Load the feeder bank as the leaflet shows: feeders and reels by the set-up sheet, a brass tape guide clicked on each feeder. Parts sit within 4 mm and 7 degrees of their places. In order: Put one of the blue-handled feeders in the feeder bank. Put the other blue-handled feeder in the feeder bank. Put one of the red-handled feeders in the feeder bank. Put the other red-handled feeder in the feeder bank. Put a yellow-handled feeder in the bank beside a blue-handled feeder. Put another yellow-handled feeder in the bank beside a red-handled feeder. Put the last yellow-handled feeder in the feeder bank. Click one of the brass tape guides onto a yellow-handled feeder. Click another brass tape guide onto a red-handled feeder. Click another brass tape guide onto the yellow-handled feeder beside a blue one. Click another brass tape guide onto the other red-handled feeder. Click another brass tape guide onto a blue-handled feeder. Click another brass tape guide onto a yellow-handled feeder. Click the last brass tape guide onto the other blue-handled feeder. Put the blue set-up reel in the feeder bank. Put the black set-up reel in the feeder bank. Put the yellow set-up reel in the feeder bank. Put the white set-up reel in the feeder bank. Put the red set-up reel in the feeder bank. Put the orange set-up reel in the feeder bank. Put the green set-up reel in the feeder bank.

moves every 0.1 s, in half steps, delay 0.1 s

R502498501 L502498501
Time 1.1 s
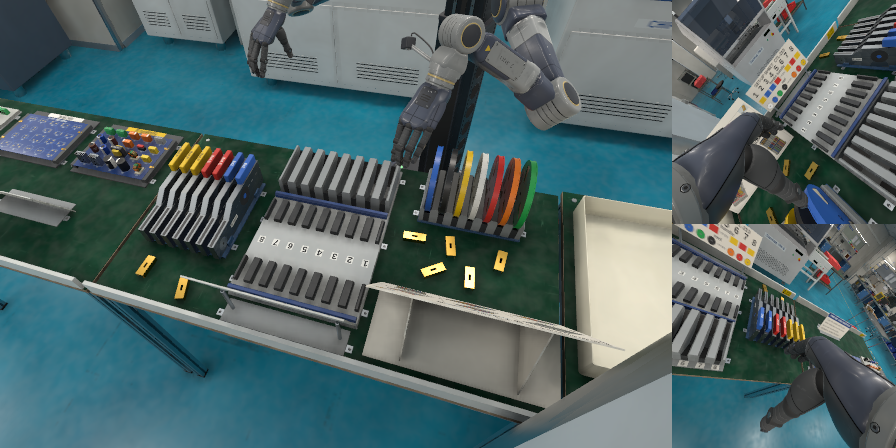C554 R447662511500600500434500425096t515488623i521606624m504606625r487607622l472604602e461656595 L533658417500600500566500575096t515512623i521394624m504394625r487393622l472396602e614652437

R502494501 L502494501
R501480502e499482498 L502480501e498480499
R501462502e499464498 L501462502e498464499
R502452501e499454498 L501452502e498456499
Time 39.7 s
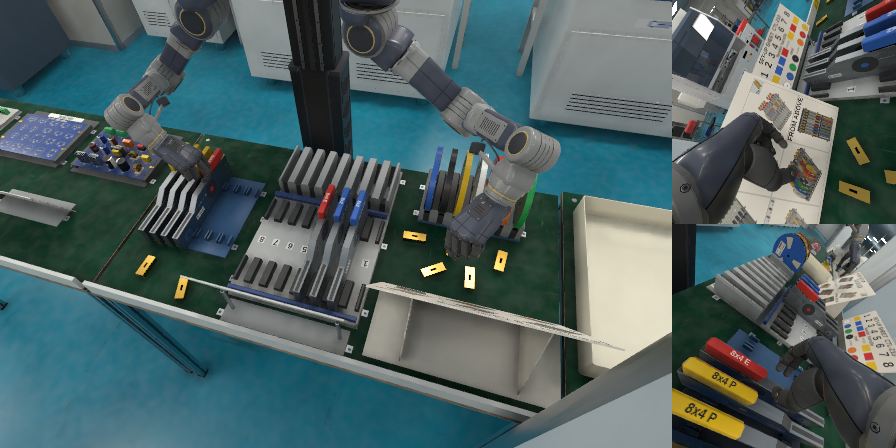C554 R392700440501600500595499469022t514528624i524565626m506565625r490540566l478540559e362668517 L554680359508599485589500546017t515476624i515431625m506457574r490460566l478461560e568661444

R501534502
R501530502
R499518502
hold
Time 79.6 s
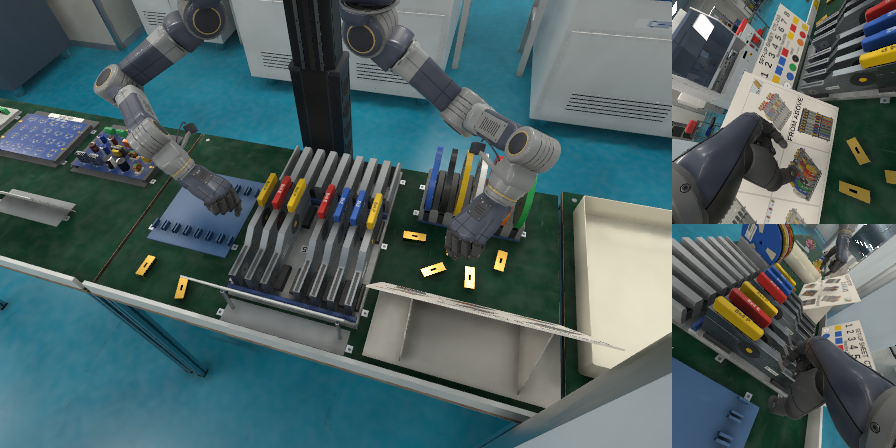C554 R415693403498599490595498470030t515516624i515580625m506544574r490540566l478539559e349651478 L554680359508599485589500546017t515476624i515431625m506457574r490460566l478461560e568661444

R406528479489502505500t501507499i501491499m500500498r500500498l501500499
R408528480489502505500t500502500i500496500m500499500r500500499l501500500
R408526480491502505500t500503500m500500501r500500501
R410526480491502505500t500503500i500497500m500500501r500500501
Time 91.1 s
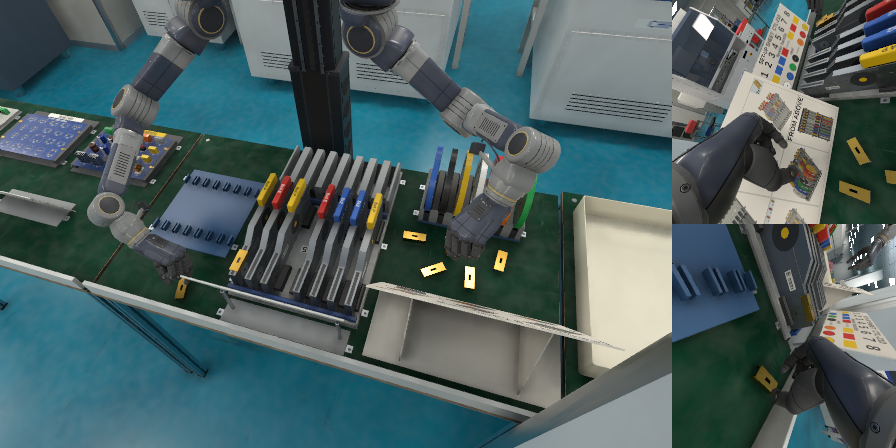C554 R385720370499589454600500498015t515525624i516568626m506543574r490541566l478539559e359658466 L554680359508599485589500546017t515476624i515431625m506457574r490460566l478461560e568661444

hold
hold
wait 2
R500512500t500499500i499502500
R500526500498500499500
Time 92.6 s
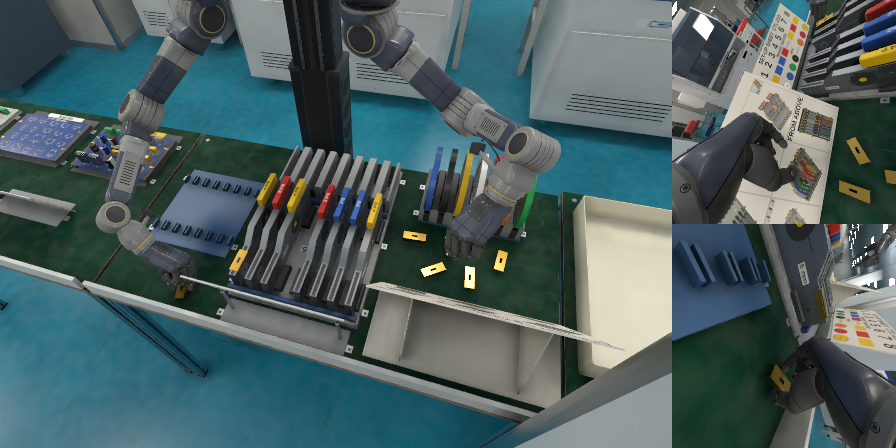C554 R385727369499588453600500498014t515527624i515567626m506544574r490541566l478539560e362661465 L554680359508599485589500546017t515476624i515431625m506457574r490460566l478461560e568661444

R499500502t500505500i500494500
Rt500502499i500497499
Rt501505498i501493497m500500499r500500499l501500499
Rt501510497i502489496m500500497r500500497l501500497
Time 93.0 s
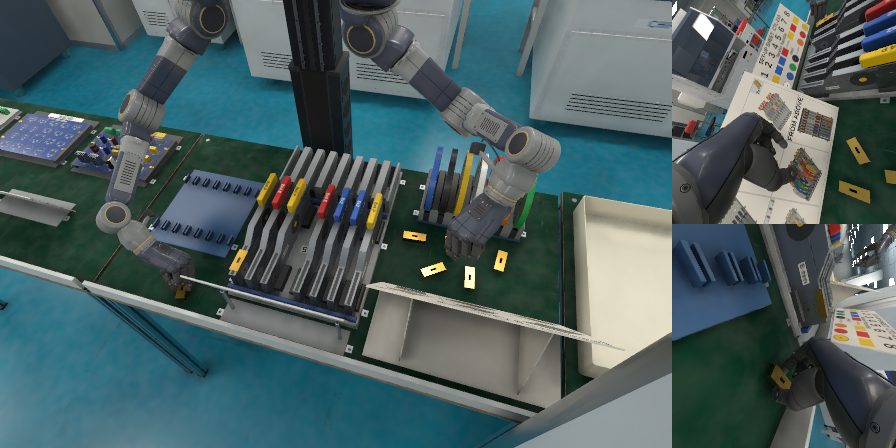C554 R385727369499588453600500498010t515529624i515564626m506544574r490541566l478539559e362661464 L555680359508599485589500546017t515476624i515431625m506457574r490460566l478461560e568661444

R501496502t502512497i502489497
R499480502m500500497r500500497l501500497
R501462504t501511497m500500497r500500497l501501497e484484503
R510444505m500500497r500500497e477478507
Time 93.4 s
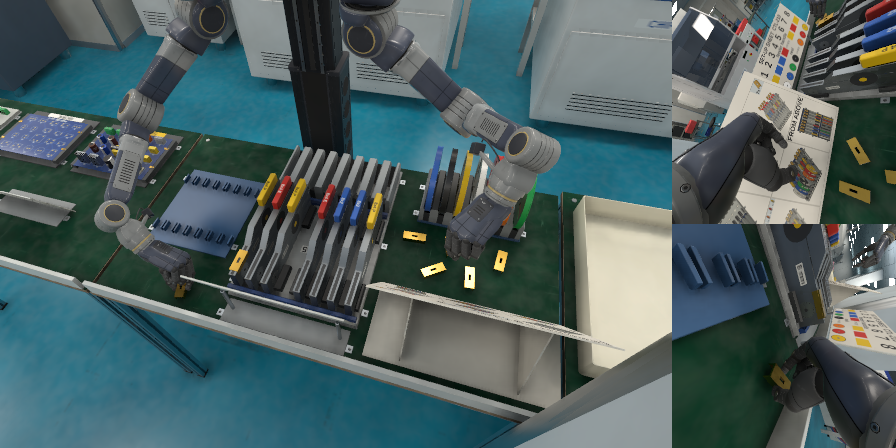C554 R385725369499588453600500498009t515529624i516563625m506544571r490540562l479539556e362661465 L554680359508599485589500546017t515476624i515431625m506457574r490460566l478461560e568661444

R525434505500502500500m500500497r500500497l500500498
R552440507500508500500m500500497r500500497l500500498
R578452509500514500500
R593462511499516498500m500500497r500501498l500501498e493494504
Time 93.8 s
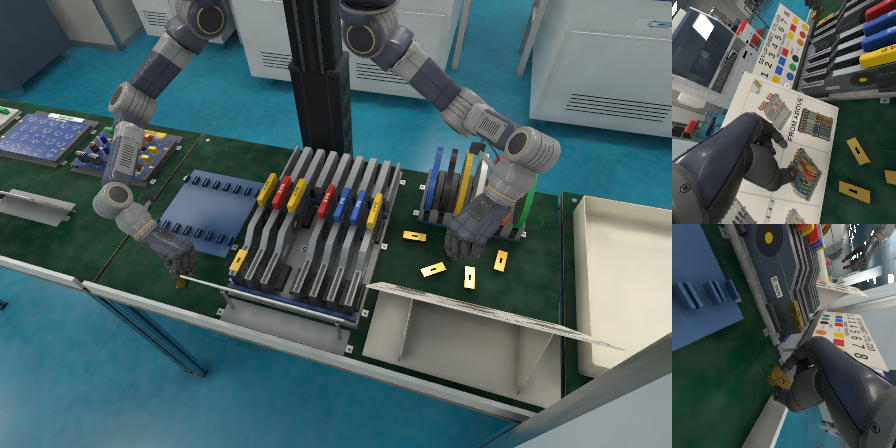C554 R393712370497588453600500494009t515530624i516563625m506544567r491540559l479540553e357657468 L554680359508599485589500546017t515476624i515431625m506457574r490460566l478461560e568661444

R596464512499518498500
R596464512500516500500m500500497r499501498l500501499
R596464514499516498500
R596464512499516498500
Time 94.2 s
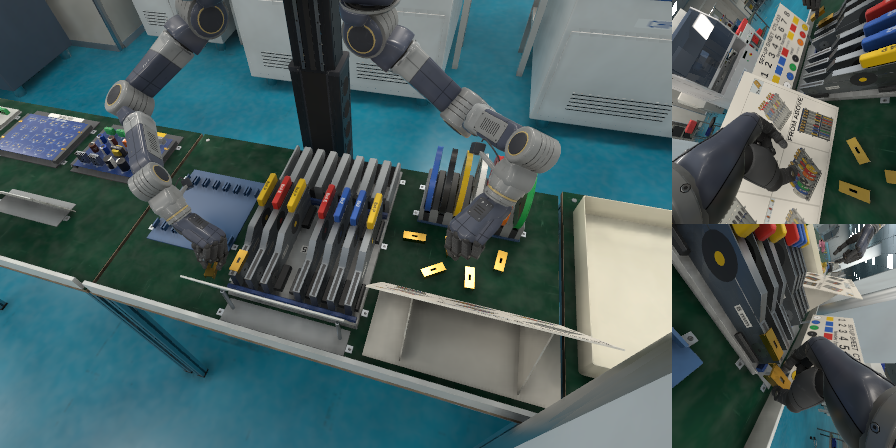C554 R414705372491588453598501482009t515530624i516563625m507544564r490541557l479541551e356656467 L554680359508599485589500546017t515476624i515431625m506457574r490460566l478461560e568661444

R594468513499516498500m500501499r500502499l500501500
R581480511499514498500e524496461
R564498510502512499500
R538522507
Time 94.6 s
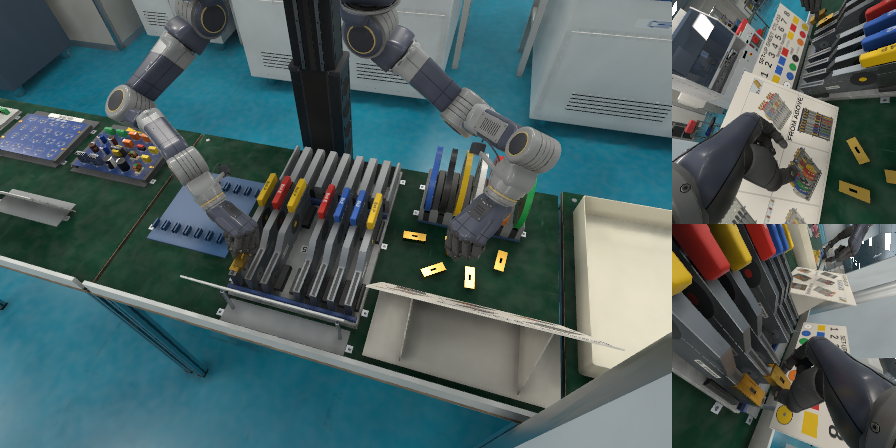C554 R433699374486588454596500471009t515530624i516563625m507545562r490543556l478542551e360654460 L555680359508599485589500546017t515476624i515431625m506457574r490460566l478461560e568661444

R514536506
R501526504
R499508502498500499500
hold
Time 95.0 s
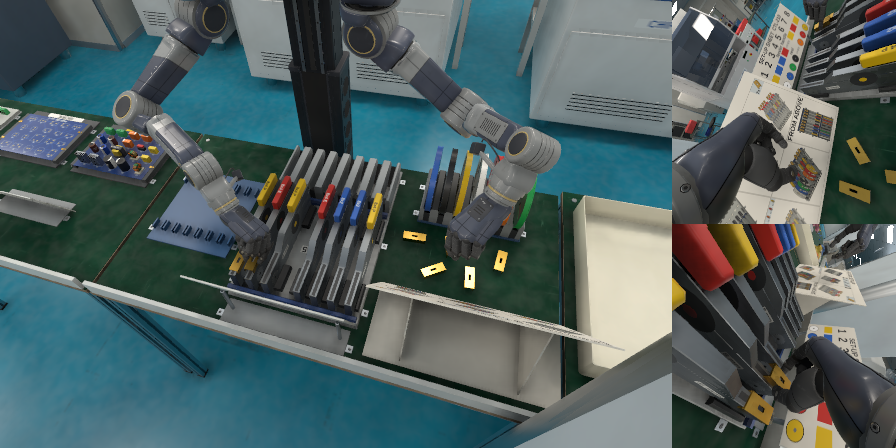C554 R437705375486588455595500469009t515530624i516563625m507545562r490543556l478542551e364657458 L554680359508599485589500546017t515476624i515431625m506457574r490460566l478461560e568661444

hold
hold
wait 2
R497500503500502500500
R494504502500504500500
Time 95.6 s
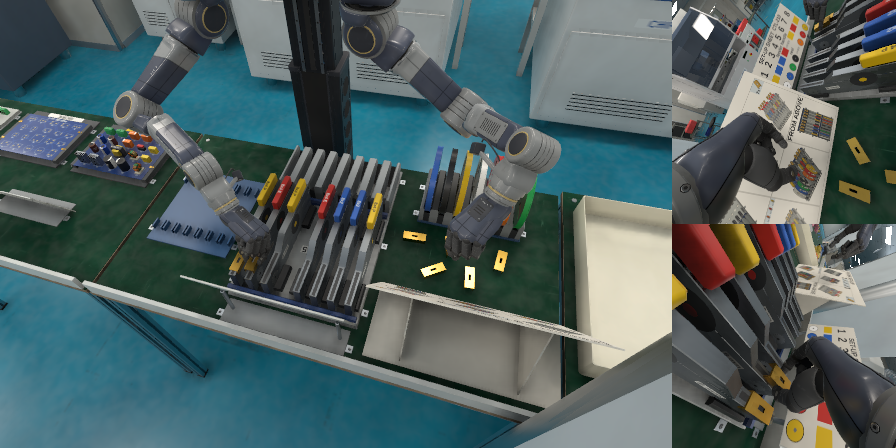C554 R436705375486588455595500469009t515530624i516563625m507545562r490543556l478542551e364658458 L555680359508599485589500546017t515476624i515431625m506457574r490460566l478461560e568661444

R496508501
R496514501
R499518502
R499520502
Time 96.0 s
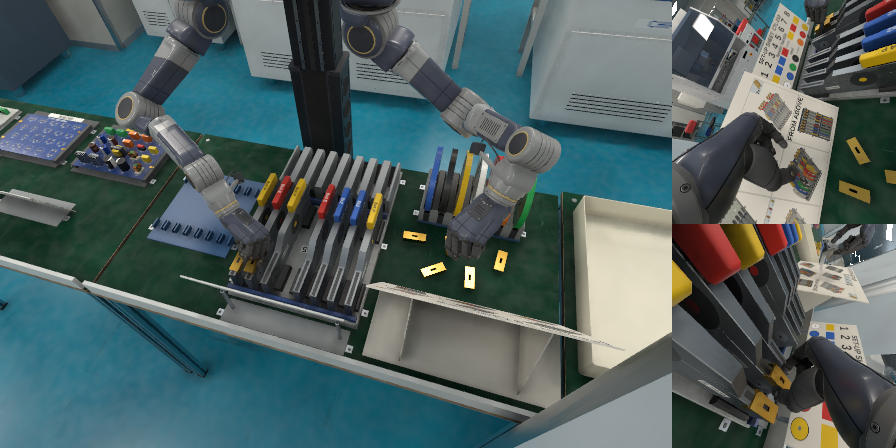C554 R436708374485588455595500468009t515530624i516563625m507545562r490543556l478542551e364659459 L555680359508599485589500546017t515476624i515431625m506457574r490460566l478461560e568661444

R499514502
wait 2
Rt503519494i503480493m500500502r500500501
R499502502t505531487i506469485l500500501
Rt505536483i507465481m500500501
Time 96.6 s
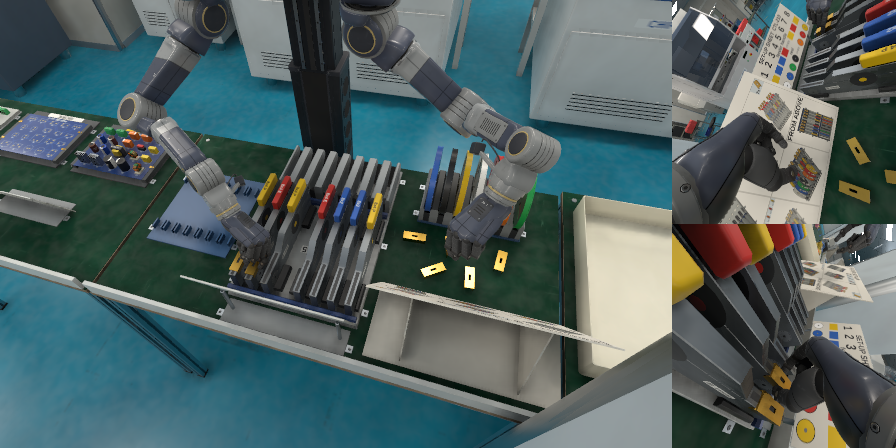C554 R436710374485588455595500468009t515530624i516563625m507545563r490543556l478542551e365660460 L555680359508599485589500546017t515476624i515431625m506457574r490460566l478461560e568661444

R499502502t505536483i507464481
R499508502t505536483m500500499r500500499l500500499
R499514502
R497518505t505535484i506465482
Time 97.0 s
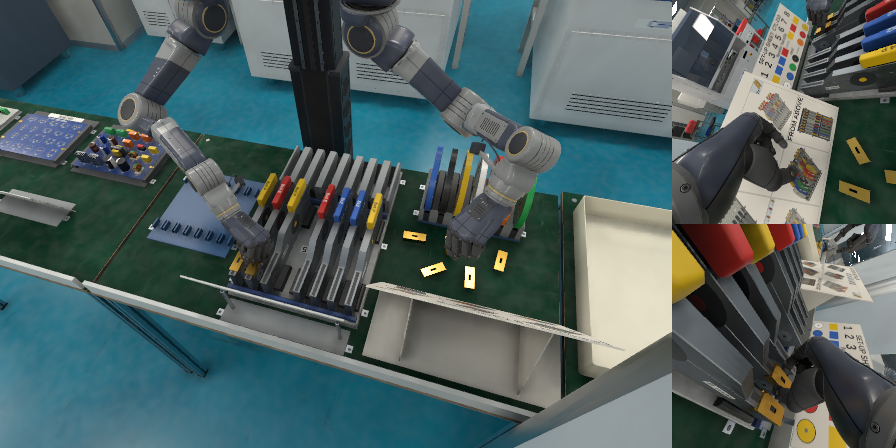C554 R436710374485588455595499468007t515531624i516562625m507545563r490543556l478542551e365660460 L555680359508599485589500546017t515476624i515431625m506457574r490460566l478461560e568661444

R497520503t506534485i507466483
R499518502t506532486i506467484
Rt505532486i506468484
R497508503t505531487i506468485
R497500503i506469485
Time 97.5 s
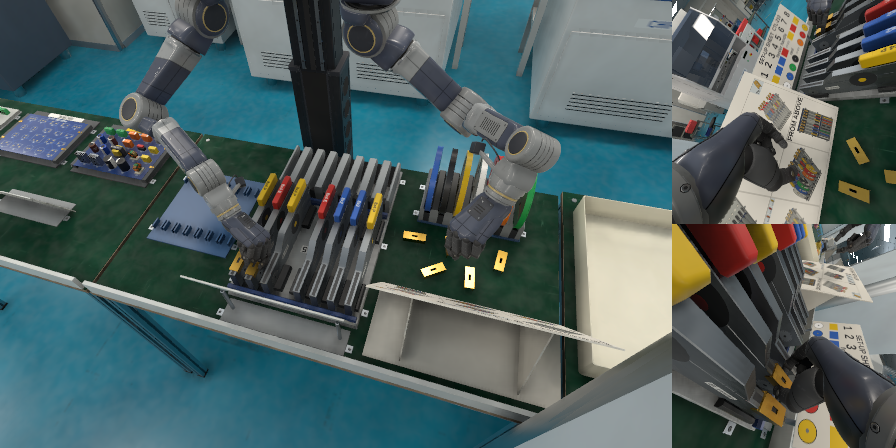C554 R436711374485588454595499467007t514531624i515562625m507545563r490543556l478542551e365661460 L555680359508599485589500546017t515476624i515431625m506457574r490460566l478461560e568661444

R499494502t505530487
R499488502
R499488504
Rt503530488i506470486e496490495
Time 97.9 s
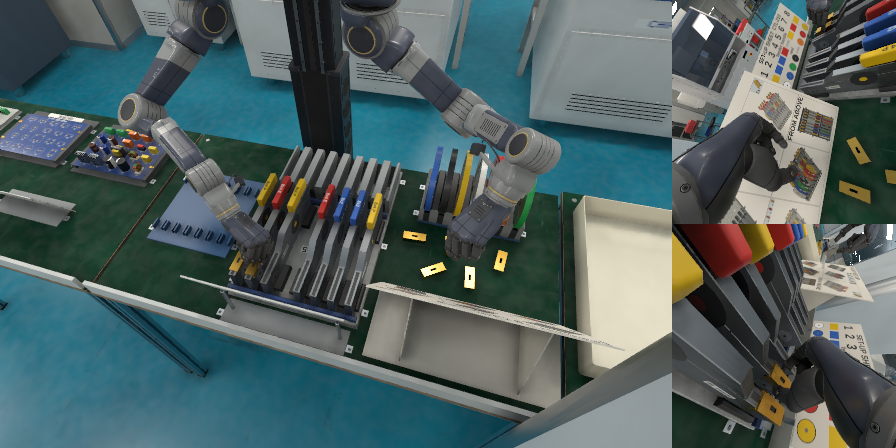C554 R436710374485588455595500468008t515531624i516562625m507545563r490543556l478542551e365660460 L555680358508599485589500546017t515476624i515431625m506457574r490460566l478461560e568661444

hold
hold
R499494502
Rt502529488
Ri505471487
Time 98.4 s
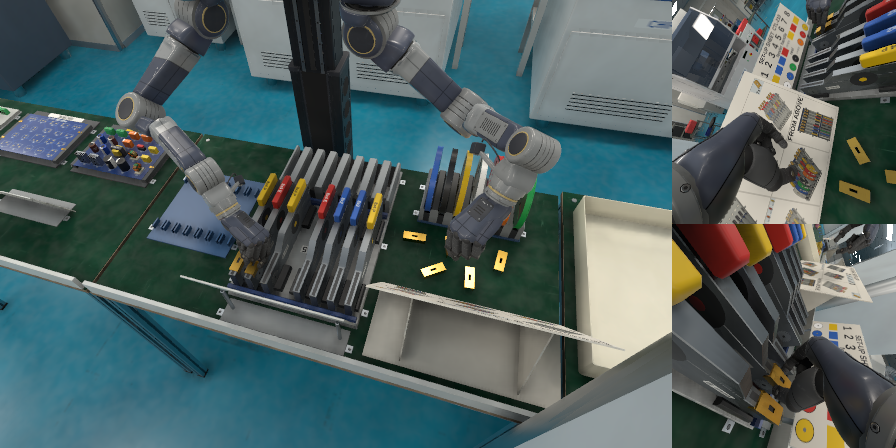C554 R436709375485588455595500468008t515531624i515562625m507545563r490543556l478542551e364659459 L555680359508599485589500546017t515476624i515431625m506457574r490460566l478461560e568661444

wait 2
R499498504t500515496i501485495
R499502504t499500500i499500500
Rt500498500i499501500
R499496504t499498500i499502500
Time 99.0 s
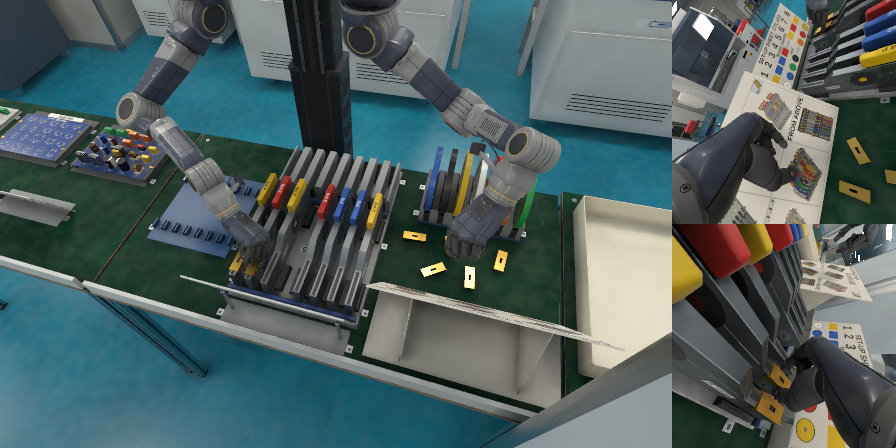C554 R436710374485588455595500468010t515529624i516564626m507545563r490543556l478542551e364659459 L555680359508599485589500546017t515476624i515431625m506457574r490460566l478461560e568661444

R499482502t500497499i500503499
R499466502t500497500i500503500
R499446502t500497500i500502500m500500501r500500501l500500501
R499430502i499501500m500499505r500500503l501498504
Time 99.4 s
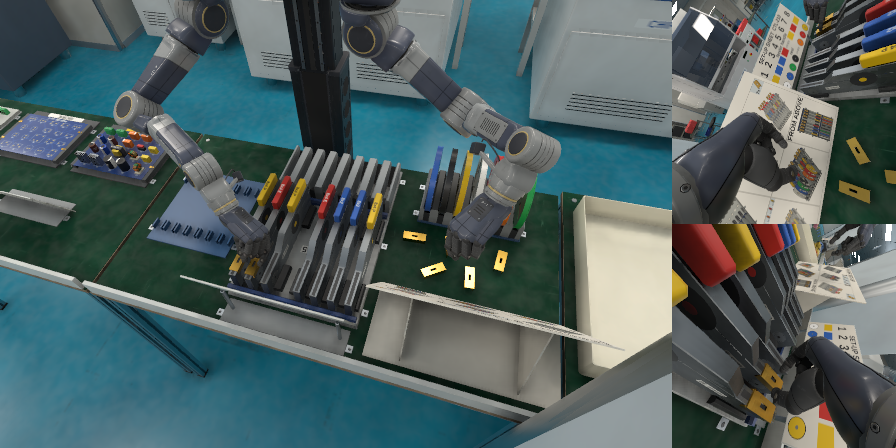C554 R436704375485588455595500468015t515526624i516567625m507545563r490543556l478542551e364658459 L555680359508599485589500546017t515476624i515431625m506457574r490460566l478461560e568661444

R499416502m500498507r500499504l500499503
R501408504m500499507r500498506l501498505e487454477
R499404502m500500505r500498505l500500503e488450474
R499408502m499501503r500501503l500500503e490452476
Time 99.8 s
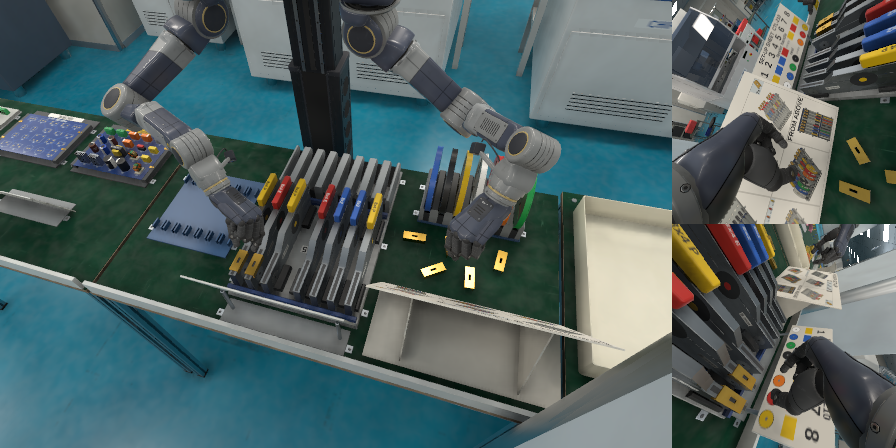C554 R436686375485588455595500468016t515525624i515568625m507543571r490541562l478540556e361650455 L554680359508599485589500546017t515476624i515431625m506457574r490460566l478461560e568661444

R499426502m499500502r500500502l500500502
R499446502t500501500m500500502r500500502
R499472502l501500501
Rr500499501l501500501
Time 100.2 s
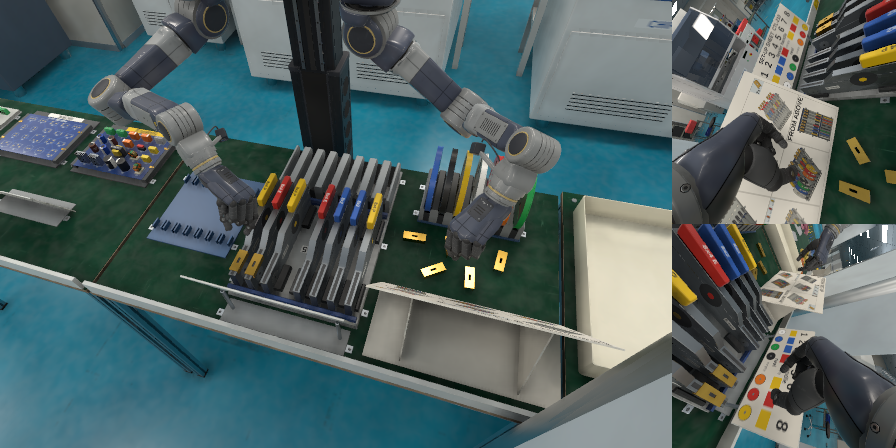C554 R436671374485588455595500468015t515525624i515568625m506543573r490541565l478540558e359642451 L555680359508599485589500546017t515476624i515431625m506457574r490460566l478461560e568661444

Rr500499501
Rl500499501
hold
hold
hold
R499500502
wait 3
B500502500
B500509500
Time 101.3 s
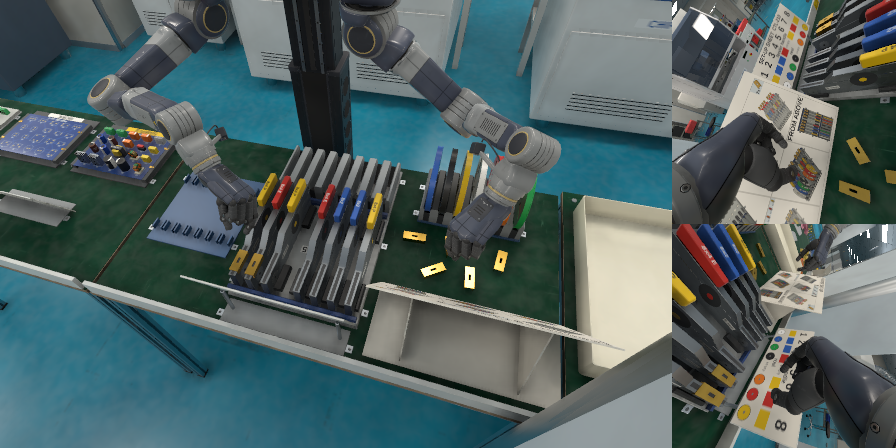C554 R436672374485588455595500468015t515526624i515568625m507543574r490540566l478539560e359642451 L555680359508599485589500546017t515476624i515431625m506457574r490460566l478461560e568661444

B499519500
B499529499
B499538499
B499546500
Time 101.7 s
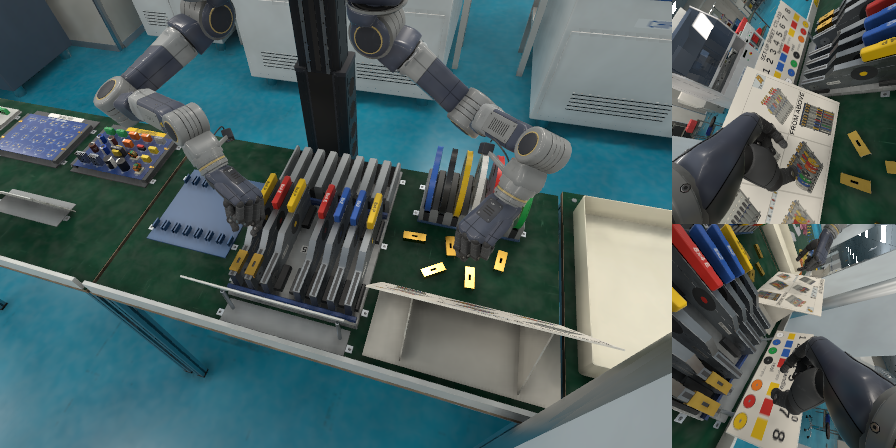C554 R441672373485588455595499468015t515526624i515568625m507543574r490540566l478539560e366642449 L560679357509598485589499546017t515476624i515431625m506457574r490460566l478461560e575661442

B498552500
B498557499
B498559499
B498561499
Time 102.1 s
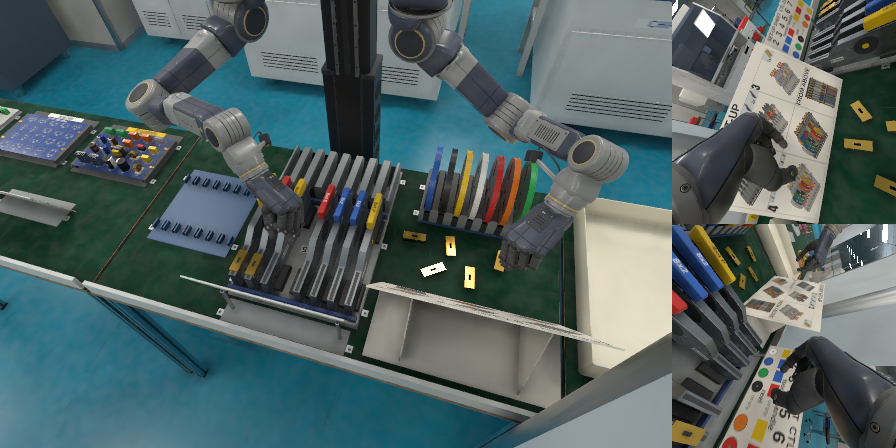C554 R464672366485588455595500467015t515526624i515568625m507543574r490540566l478539560e388642443 L582680350508599485589500546017t515476624i515431625m506457574r490460566l478461560e596661436

B498560499
B498558499
B498555499
B499550499
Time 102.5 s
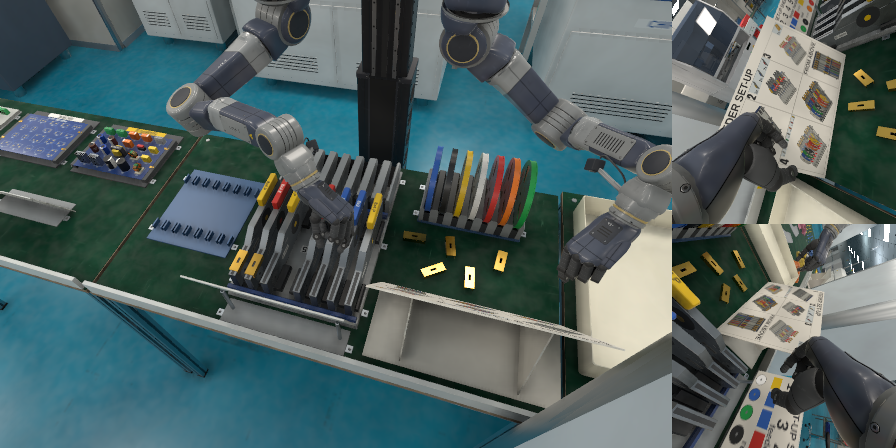C554 R489672359484588455594500467015t515526624i515568625m507543574r490540566l478539560e413642436 L608680343508599485589500546017t515476624i515431625m506457574r490460566l478461560e621661429

B499542500
B499534500
B499525500
B499515500
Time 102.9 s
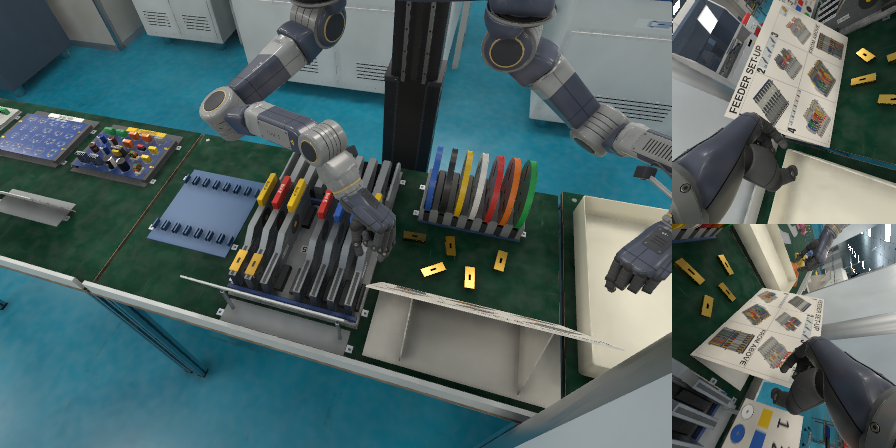C554 R507672354484588455594500467015t515526624i515568625m507543574r490540566l478539560e430642432 L626680337508599485589500546017t515476624i515431625m506457574r490460566l478461560e639661423

hold
hold
hold
hold
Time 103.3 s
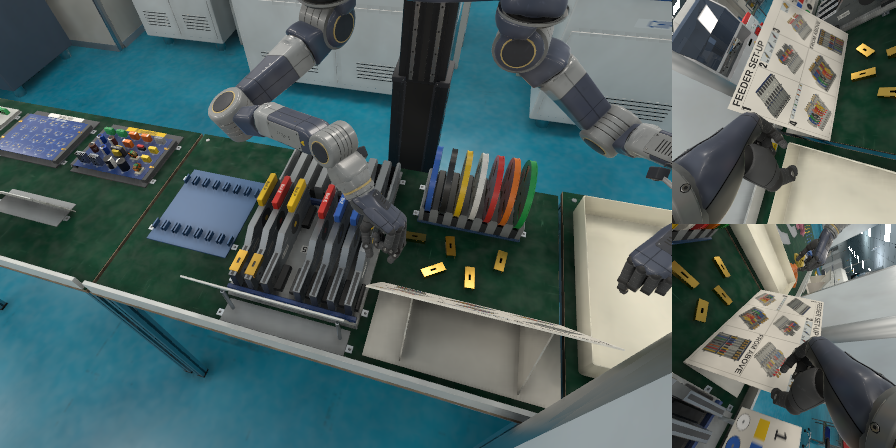C554 R510671353485588455594500467015t515526624i515568625m507543574r490540566l478539560e434642431 L629680337508599485589500546017t515476624i515431625m506457574r490460566l478461560e643661422

hold
hold
hold
hold
